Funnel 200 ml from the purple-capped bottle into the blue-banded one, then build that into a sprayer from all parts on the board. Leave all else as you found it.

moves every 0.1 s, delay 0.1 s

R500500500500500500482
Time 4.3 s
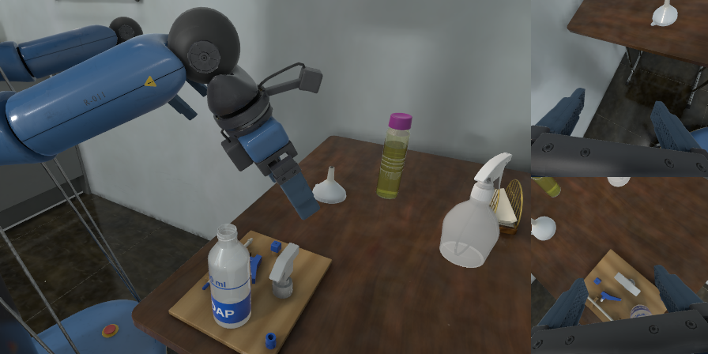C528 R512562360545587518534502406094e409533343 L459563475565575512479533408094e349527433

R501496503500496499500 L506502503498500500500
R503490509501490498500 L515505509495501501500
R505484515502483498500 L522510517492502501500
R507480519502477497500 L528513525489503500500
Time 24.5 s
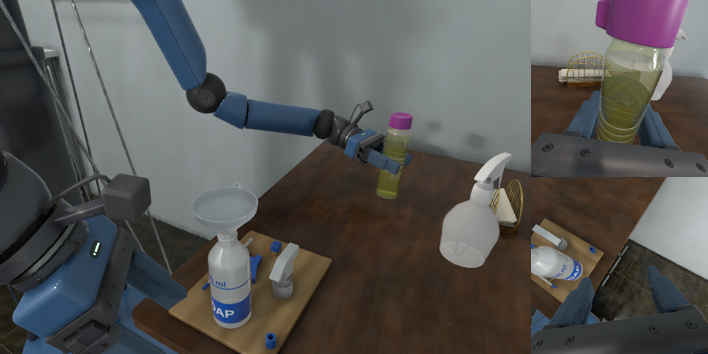C528 R480570308556582511519500402076e395556351 L583586432570518431430500429051e466552462

hold
L499501501
hold
hold
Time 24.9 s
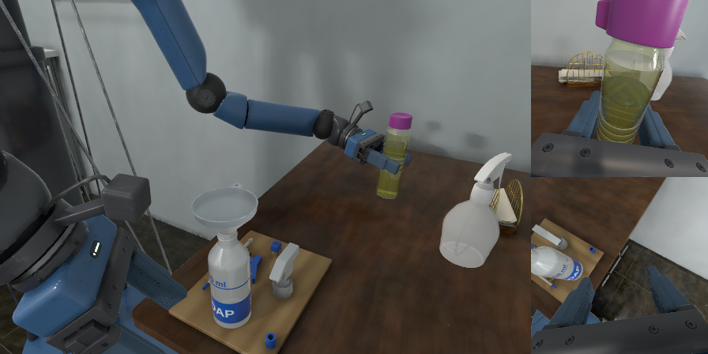C528 R480570308556582511519500402076e395556351 L582586432570518431430500429051e466552462

hold
R504489506 L500495501
R509477513499499499500 L499489499500500500500
R514467519498498499500 L495482489501502497500
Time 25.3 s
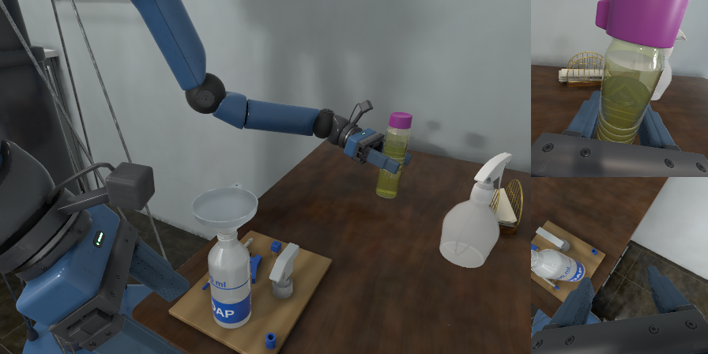C528 R482567309556582510519500402076e395556351 L582585433570518431430500429051e465552462

R516461524498497499500 L489480477503505495500
R519460528497497498500 L484483465505508492500
R522464531497497498500 L480491456506511490500
R525470534497497498500 L479494453506512489500
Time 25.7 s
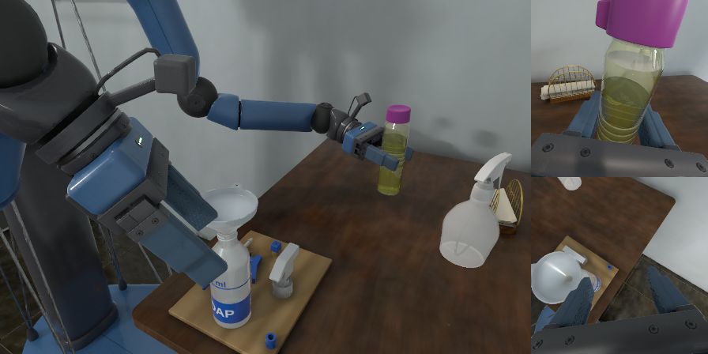C528 R490550321558581509523495403076e403554349 L577578420565516426424511436051e461554460

R528477537497496498500 L479495454506512489500
R529485541496496498500 L479494455506511489500
R530491542496496498500 L478495454505511489500
R530498542496496498500 L478495454504511489500
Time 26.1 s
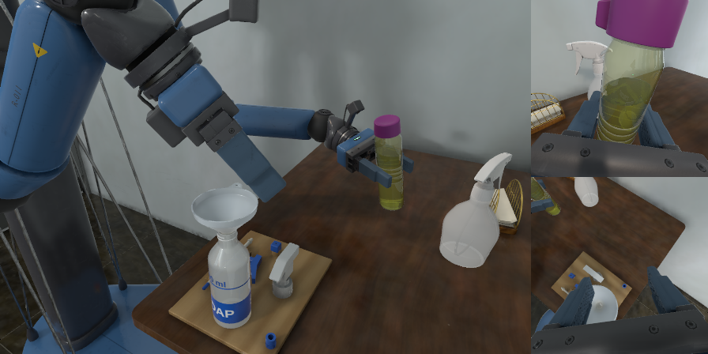C528 R503542338559580507528489405076e413551351 L567577400554513417418530452051e457555456

R531502542496496497500 L478494454504511489500
R530506543496496497500 L478494455504511488500
R529507541497496497500 L478495455504511488500
R523505533497497498500 L478495455503511488500
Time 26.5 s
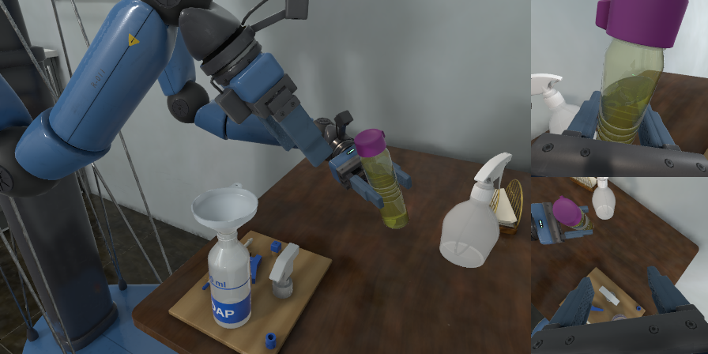C528 R519544359562578506533481408076e421548360 L556574376539510409418549470051e457555451

R516503523498498499500 L479495456503511488500
R508502512499498499500 L483496465502509491500
R502501503 L488496475501506494500
L493498487501503496500
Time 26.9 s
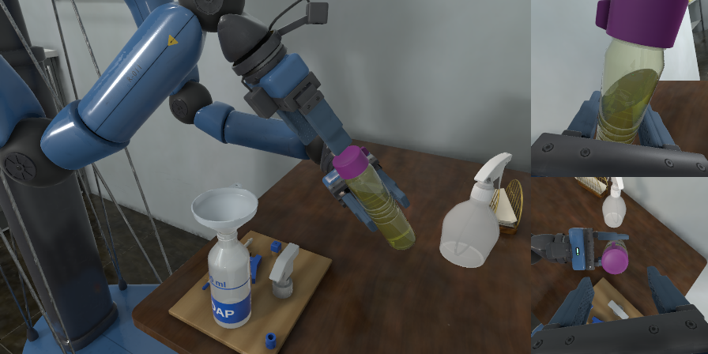C528 R523545365562578506535478409076e423547363 L549573362529508405423560482051e459554448

L498498497
hold
hold
hold
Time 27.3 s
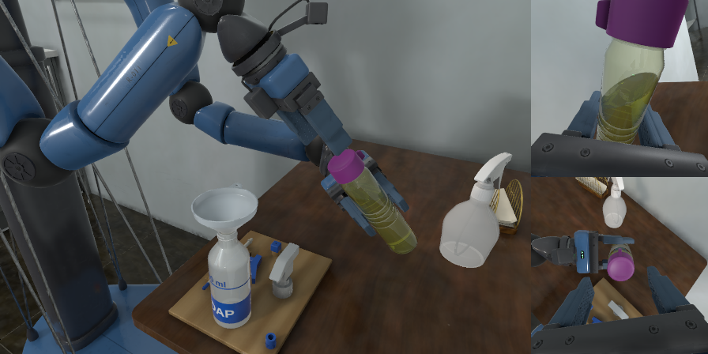C528 R523545365562578506536478409076e423547363 L548573360527508404424563483051e459553447

hold
R499499499
hold
hold
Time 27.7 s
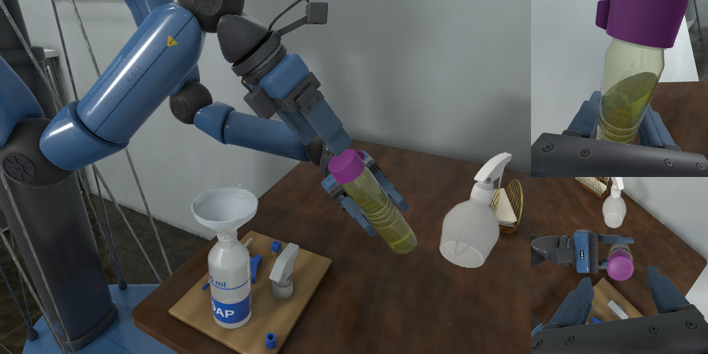C528 R523544365562578506536478409076e423547363 L548573360527508404424562483051e459553447

hold
R507508500500501500496
R514516501501501500500
R517520502
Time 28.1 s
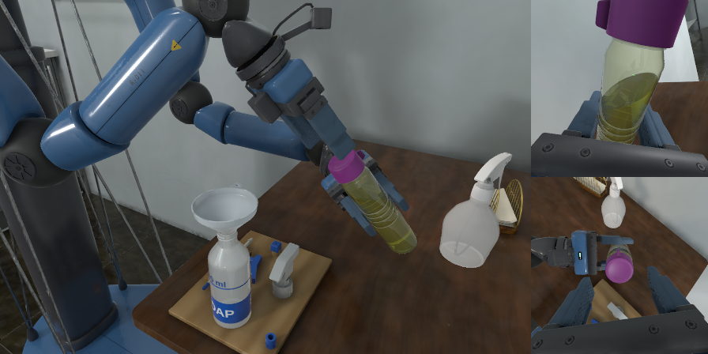C528 R526547365562578506535479409075e423547363 L548573360528508404424562483051e459553447

R516519502
R512514501
R507509501
R503504501
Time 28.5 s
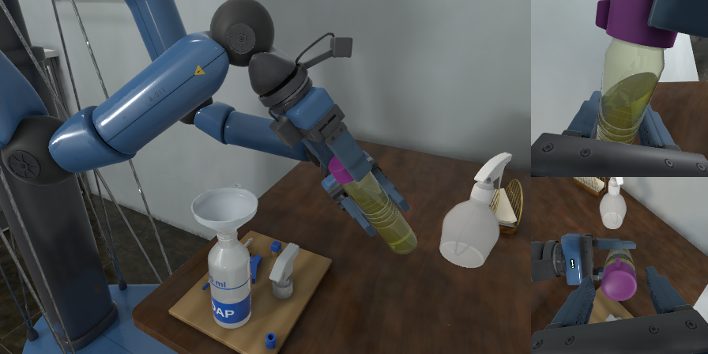C528 R532555365562578506535479409072e425546363 L548573360528508404424562483051e459553447

hold
hold
R499499500500500500465
hold
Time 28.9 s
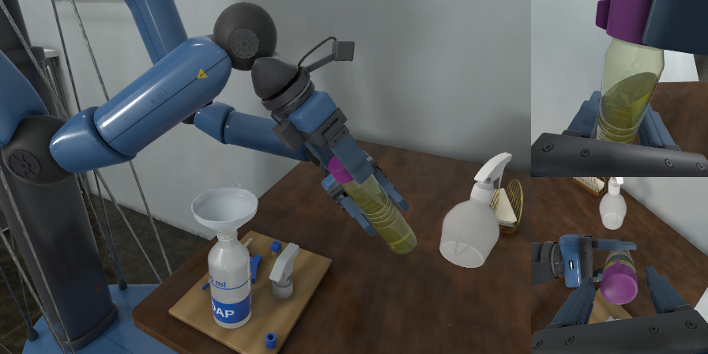C528 R533555366562578506535479409072e425546363 L548573360527508404424562483051e459553447

hold
hold
hold
hold
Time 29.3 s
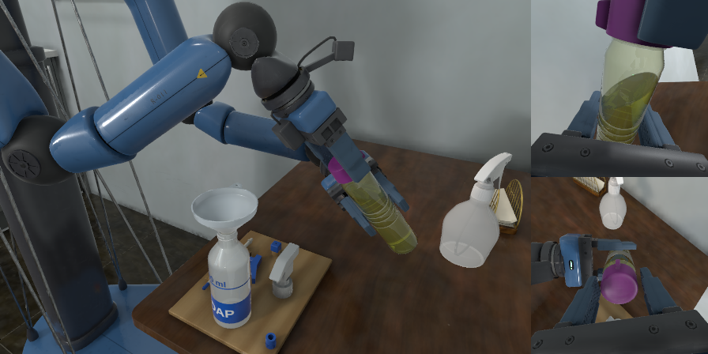C528 R532555366562578506535479409050e425546363 L548573360527508404424562483051e459553447

hold
hold
R500500500499498500500
R500500500493491499500
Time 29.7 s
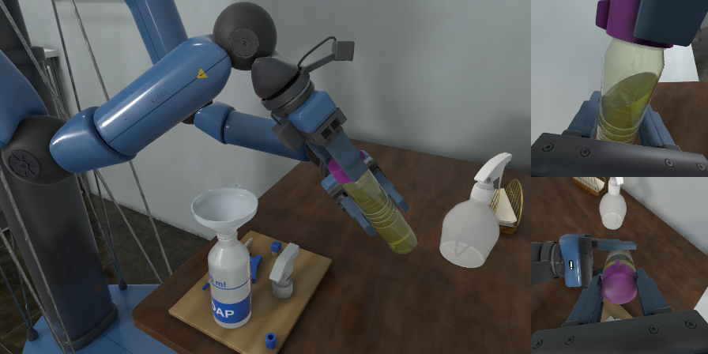C528 R533555366562578506535479409046e425546363 L548573360528508404424562483051e459553447

R499500500485481498500
R499499500476471497500 L499499500501502500500
R499499500470463497500 L498499500502503500500
R500499500468460497500
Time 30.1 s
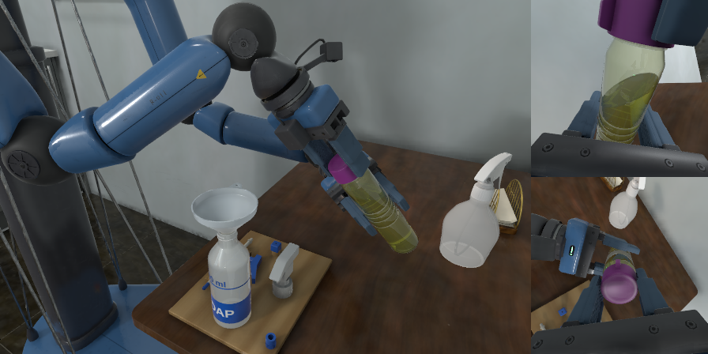C528 R532555365563578506560457433046e425546363 L548573360528507404424562482051e459554447

R500499500468460496500
R500500500468461496500 L500499500
R500500500469461496500
R500499500469461496500
